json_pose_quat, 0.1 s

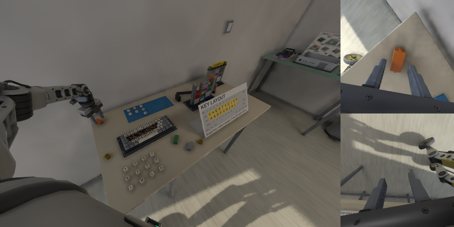R 300 -379 260, 0 0 -100, -94 35 0, 44. L 416 596 35, 0 0 -100, 100 0 0, 44. Base. Head 19 45. Camera 117 27 555, 67 23 -71, 33 -94 0
{"right": {"position": [0.300, -0.379, 0.260], "rotation": [0.000, -0.571, 0.821, 0.000], "gripper": 0.044}, "left": {"position": [0.416, 0.596, 0.035], "rotation": [0.000, 0.707, 0.707, -0.002], "gripper": 0.044}, "base": [0.000, 0.000, 0.000], "head": [0.333, 0.786]}

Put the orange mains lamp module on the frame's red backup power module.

{"left": {"position": [0.416, 0.596, 0.022], "rotation": [0.000, 0.707, 0.707, 0.000]}}
